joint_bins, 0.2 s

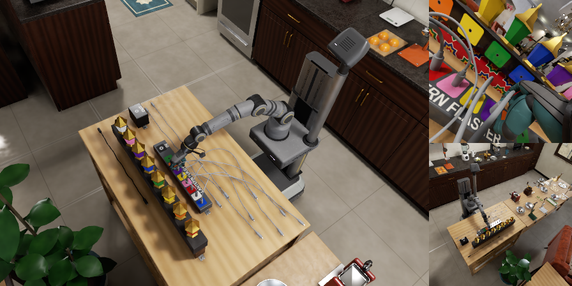R joints 3 45 -4 61 10 31 -4, 701 -39 51, 12 6 -99, 99 -12 11, 5, tips 15 26 90, 15 51 92, 5 37 53. Torso joints 415. Base. Camera 1118 746 1444, -38 -47 -80, -82 57 5

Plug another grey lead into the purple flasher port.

128 128 128 128 128 128 128 26 128 128 128 128 128 128 128 128 128 128 128 128 128
